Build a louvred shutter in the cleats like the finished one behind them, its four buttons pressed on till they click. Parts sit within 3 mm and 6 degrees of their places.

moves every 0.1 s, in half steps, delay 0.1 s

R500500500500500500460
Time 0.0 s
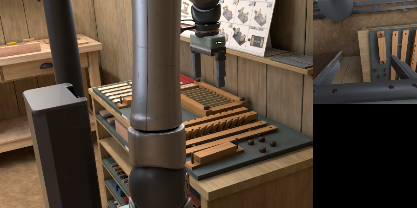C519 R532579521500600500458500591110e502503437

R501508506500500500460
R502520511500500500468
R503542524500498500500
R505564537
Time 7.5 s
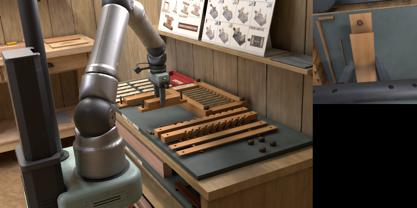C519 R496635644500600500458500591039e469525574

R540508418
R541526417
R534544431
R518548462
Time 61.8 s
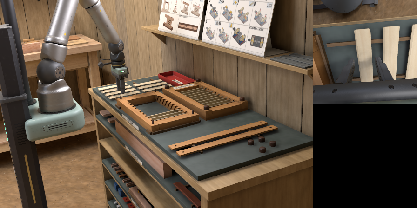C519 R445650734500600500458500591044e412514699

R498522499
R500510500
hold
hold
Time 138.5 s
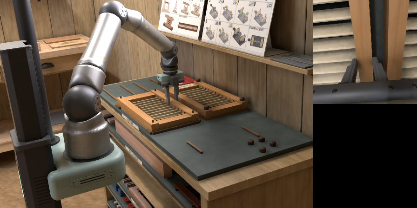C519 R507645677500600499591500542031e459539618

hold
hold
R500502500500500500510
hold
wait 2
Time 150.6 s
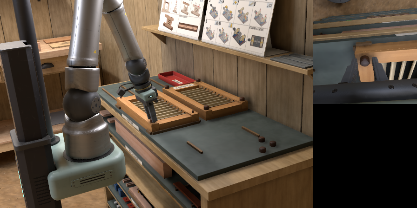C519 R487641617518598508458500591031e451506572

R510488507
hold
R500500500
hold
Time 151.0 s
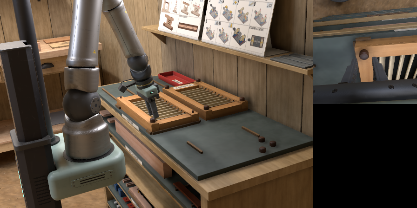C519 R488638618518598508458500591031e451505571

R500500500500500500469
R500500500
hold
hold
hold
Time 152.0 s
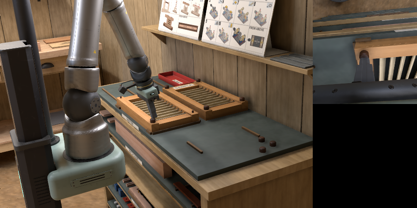C519 R488640618518598509458500591000e451506572

hold
R501518498
R501504498
R501492498
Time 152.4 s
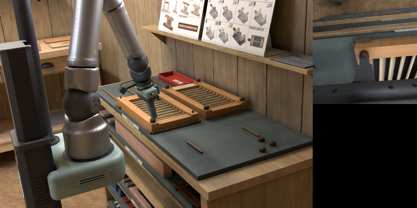C519 R488640618518598508458500591000e451506572

R500480500
R500480500
R500490500
hold
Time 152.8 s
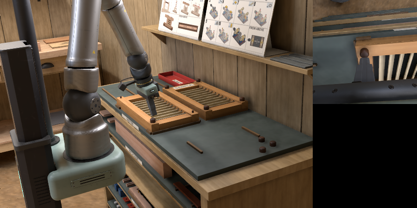C519 R488637618518598508458500591000e450505569

hold
R515496496500500500536
R532490488
R560490475
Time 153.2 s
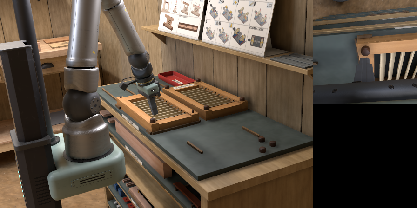C519 R492635616518598508458500591027e451505568

R584494467
R598500462
R601500459
R601500459
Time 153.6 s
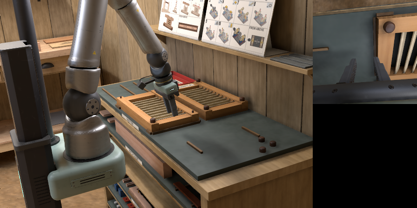C519 R512635608518598508458500591036e459506566

R601500459
R601500459
R601500459
R600500461
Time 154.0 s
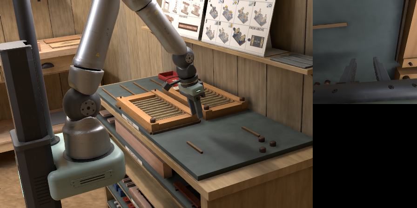C519 R534635599518598508458500591036e471510564

R600500461
R600502461
R601504459
R600510461
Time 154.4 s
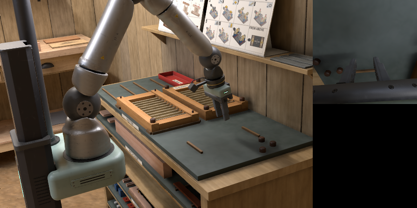C519 R557635589517598508458500591036e485516561

R599518463
R594528464
R585532465
R565528474
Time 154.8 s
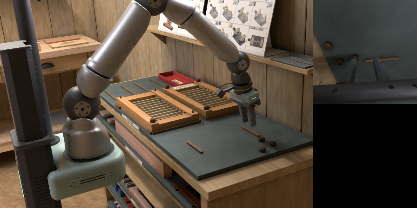C519 R578641581517598508458500591036e499526558

R540520483
R518508495
R506502499
hold
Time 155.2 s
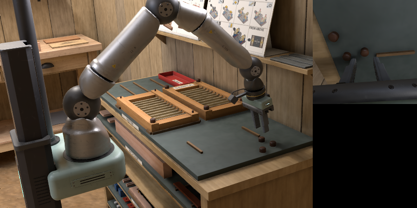C519 R583643579518598508458500591036e503530557

hold
R500508500
R500520500
R500534500
R500542500
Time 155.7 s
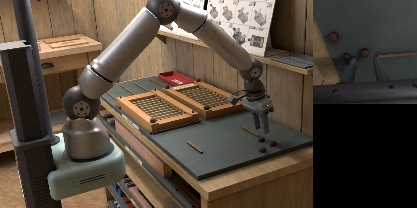C519 R583646579518598508458500591036e505532558

R500538500
R497526501
R500512500
hold
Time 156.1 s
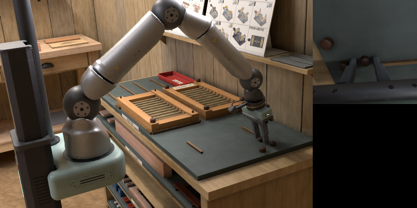C519 R583653579518598508458500591036e508534558

R500500500
hold
R500500500500500500464
hold
hold
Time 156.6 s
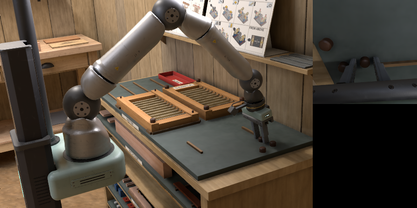C519 R583653579518598508458500591021e508534558

hold
R500498500
R500486500
R499468502
R492442509
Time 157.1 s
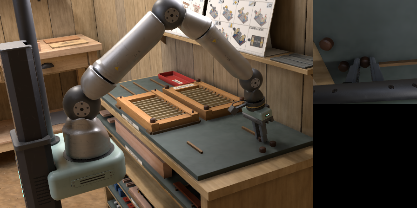C519 R583651579518598508458500591020e506533558

R481424518
R461428537
R445448554
R434470567
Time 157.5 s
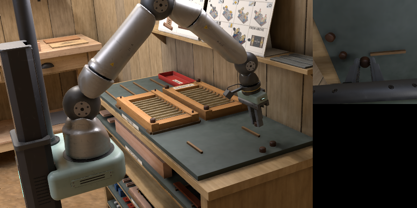C519 R577637585518598508458500591020e495523561

R429488571
R428498572
R426500571
R426500571
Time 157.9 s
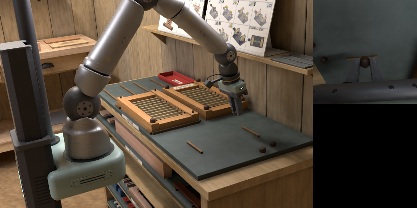C519 R561634601518598508458500591020e486518568

R426502571
R428500572
R428500572
R426500571
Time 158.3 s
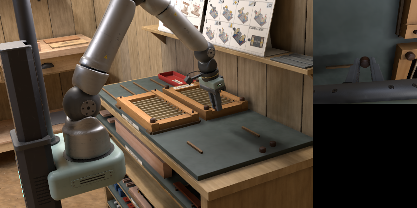C519 R545634617518598508458500591020e477516576

R429500571
R432508566
R441518557
R463526538
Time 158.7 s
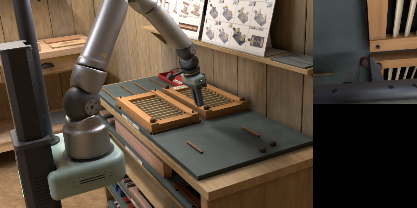C519 R530635632518598508458500591020e471516583

R486528514
R498518503
hold
R500500500
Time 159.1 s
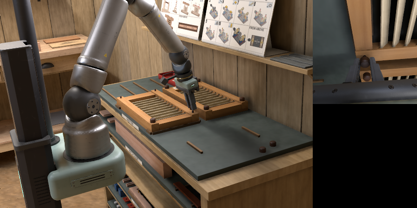C519 R527640636518598508458500591020e472517586

hold
R500502500
R500506500
R503508499
R503510499
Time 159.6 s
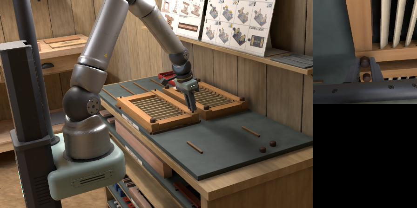C519 R527641636518598508458500591020e472518586

R500512500
R500512500
hold
R500502500
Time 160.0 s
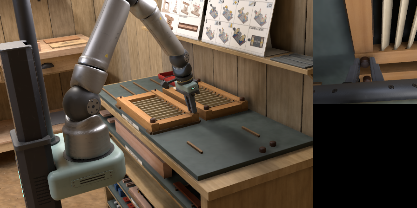C519 R527643636518598508458500591020e473519587

hold
hold
R500500500500500500511
hold
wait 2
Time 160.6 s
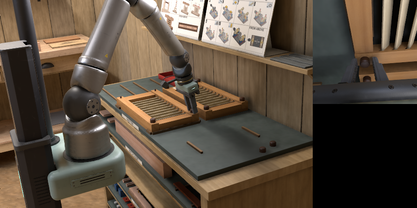C519 R527643636518598508458500591031e473519587

R500496500
R500486500
R503480502
R509480504
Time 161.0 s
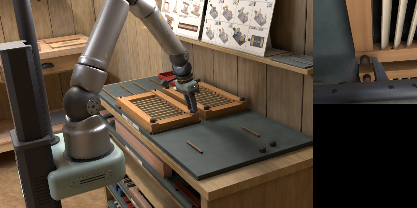C519 R527640636518598508458500591031e472518586

R511484505
hold
R502498501
hold
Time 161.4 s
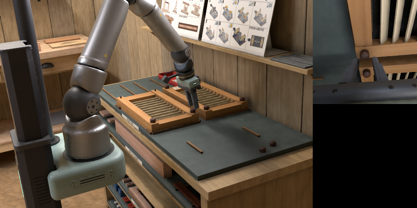C519 R529638636518598508458500591031e472518586

hold
R500500500500500500469
hold
hold
hold
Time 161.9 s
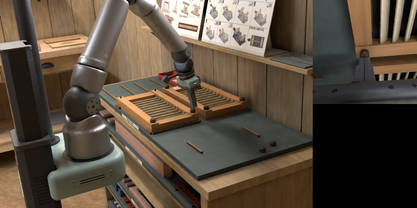C519 R529638636518598508458500591000e472518586

R500504500
R500514500
R500520500
R500522500
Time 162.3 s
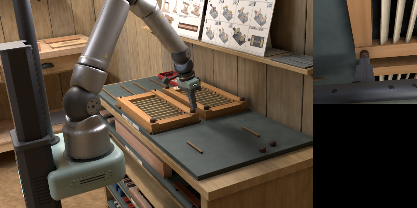C519 R529640636518598508458500591000e473518587

R500524500
hold
R500520500
R500508500
R500494500
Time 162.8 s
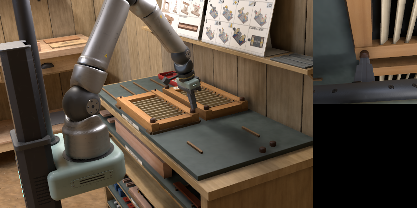C519 R529640636518598508458500591000e473518587

R500482500
R500478500
R500486500
hold
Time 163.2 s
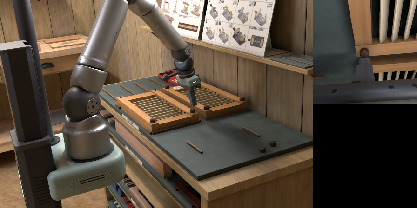C519 R529636636518598508458500591000e471517585

R500500500
hold
R505498496500500500536
R515494484
R532490466
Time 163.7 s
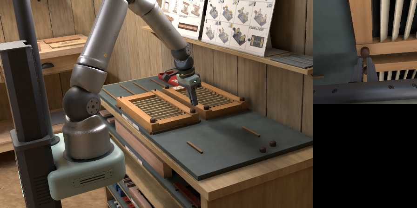C519 R530636635518598508458500591036e472517584

R552492443
R568496427
R575498420
R575500420
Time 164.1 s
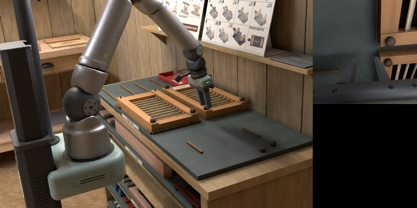C519 R544634620518598508458500591036e478516576

R575500420
R576500418
R576500418
R575502420
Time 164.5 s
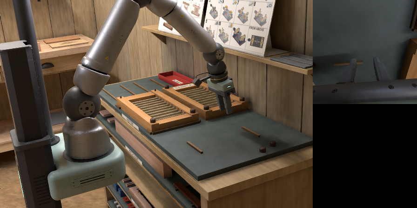C519 R560634602518598508458500591036e487519568

R575502420
R575506420
R575512420
R573522423
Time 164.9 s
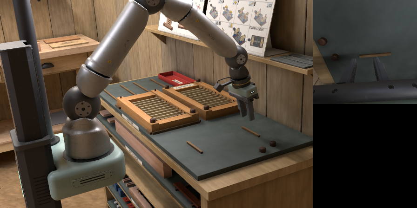C519 R577636584518598508458500591036e497524559

R569530426
R558532438
R540526457
R523516477
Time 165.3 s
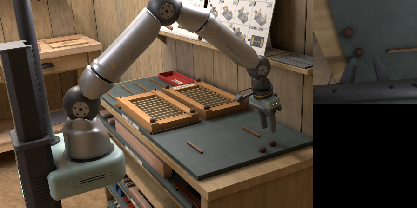C519 R589642570518598509458500591036e506532553

R509506489
hold
hold
R499510502
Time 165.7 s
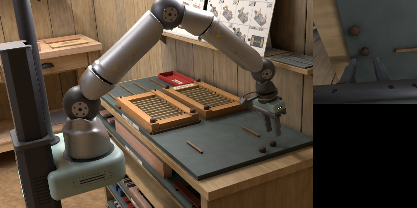C519 R590643569518598508458500591036e507533552

R499520502
R500534500500498500500
R500542500
R500538500
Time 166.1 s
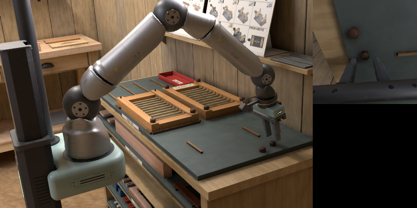C519 R590650569518598509457500590036e510536552

R500526500
R500512500
R500504500
hold
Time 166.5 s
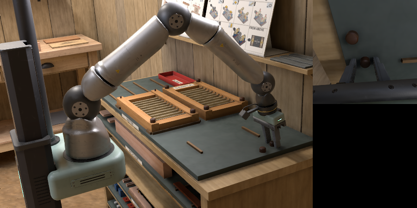C519 R590654569518598509457500590036e511538552

hold
R500500500500500500464
hold
hold
hold
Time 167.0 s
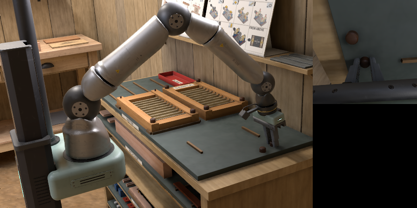C519 R590654569518598509457500590021e511538552

R500498500
R500484500
R498464503
R491438513
R482422527
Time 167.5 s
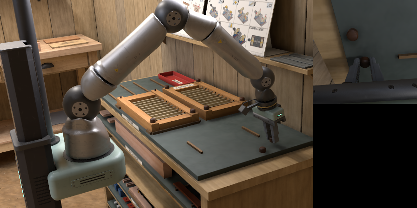C519 R590646570518598509457500590021e508533553

R465430549
R449452569
R442474584
R440490587
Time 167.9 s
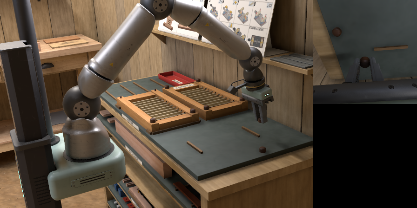C519 R580634584518598509457500590021e498525559

R439498589
R439500589
R439500589
R437502588
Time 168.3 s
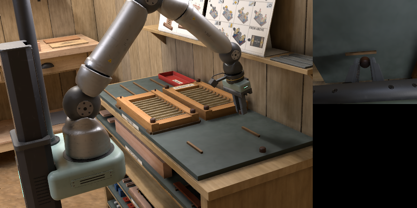C519 R566634604518598508457500590021e490521569

R440500587
R439500589
R439500589
R439500589
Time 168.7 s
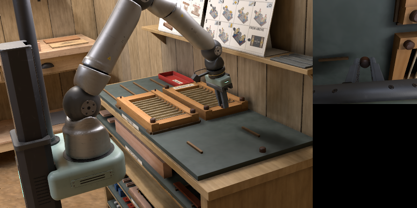C519 R553634624518598508457500590021e483520579

R439500589
R437500588
R437500588
R440500587
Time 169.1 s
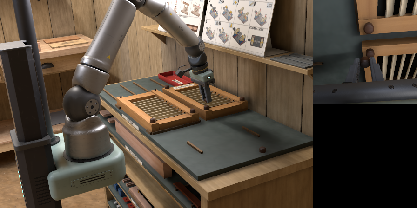C519 R539634644518598508457500590021e477522589

R440500587
R439500589
R439500589
R439500589
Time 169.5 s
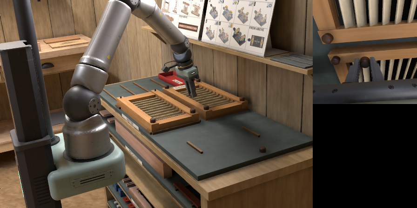C519 R526634664518598508457500590021e471525599

R439500589
R438500586
R440500587
R439500589
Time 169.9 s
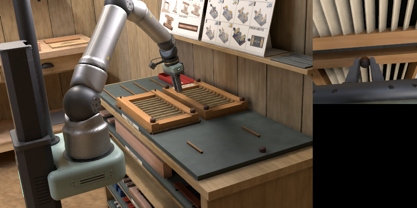C519 R512634684518598508457500590021e465531609

R439502589
R439500589
R439500589
R438502586
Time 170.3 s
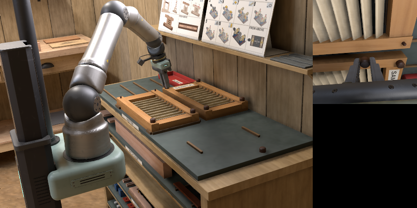C519 R499634704518598508457500590021e459542621

R440508583
R449516574
R468526548
R487530520
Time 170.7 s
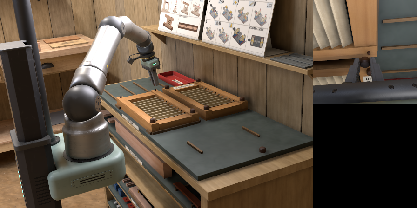C519 R488637719518598508457501590021e455556630

R499520504
hold
hold
hold
R501502498
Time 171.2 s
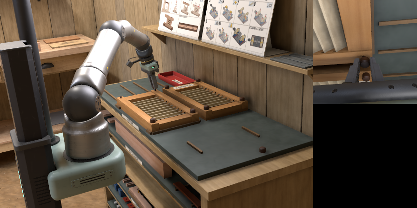C519 R488640720518598508457500590021e455557631

R501506498
R501508498
R501512498
R501512498
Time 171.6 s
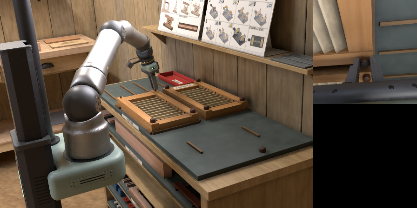C519 R488642719518598508457500590021e455558631

R500510500
R500506500
hold
hold
R500502500500500500510
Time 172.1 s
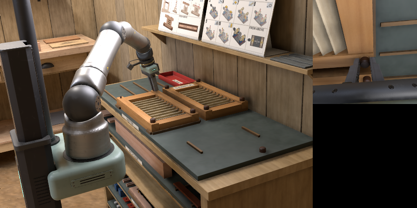C519 R488643719518598508457500590021e455558631

hold
hold
hold
R500496500
R502486501
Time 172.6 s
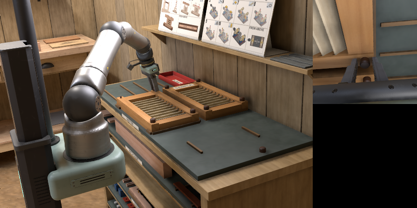C519 R488643719518598508457500590031e455558631

R503478502
R508480503
R511484505
hold
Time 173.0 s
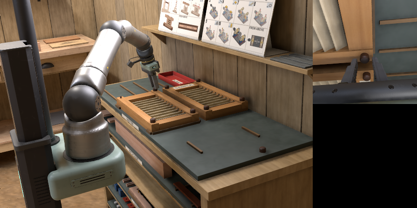C519 R489639720518598508457500590031e456558631

R503498502
hold
R500500500
R498500499500500500469
